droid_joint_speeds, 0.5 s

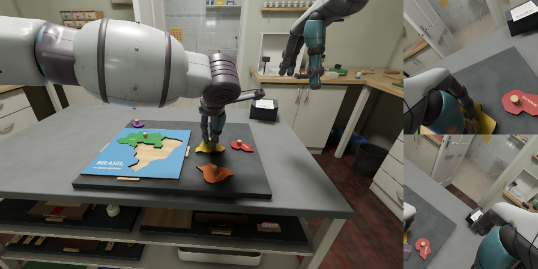R joints 137 56 -65 109 -103 97 -131, 724 -261 278, 0 0 -100, 100 0 0, 119, tips 21 -14 152, 30 130 154, 6 130 155. L joints 147 22 -106 102 70 -78 94, 784 -60 58, 0 0 -100, -99 -17 0, 2, tips 23 -48 153, 30 -71 152, 6 -70 150. Torso joints 279. Camera 269 -4 373, 87 -4 -49, -4 -100 0

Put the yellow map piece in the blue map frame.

[0.00, 0.00, 0.00, 0.00, 0.00, 0.00, 0.00, 0.00, 0.000, 0.000, 0.000, 0.000, 0.000, 0.000, 0.000, 0.000, 0.000, 0.05, 0.43, 0.08, 0.14, 0.17, 0.44, -1.02, 1.00, 0.000, 0.000, 0.000, 0.000, 0.000, 0.000, 0.000, 0.000, 0.000, 0.000]
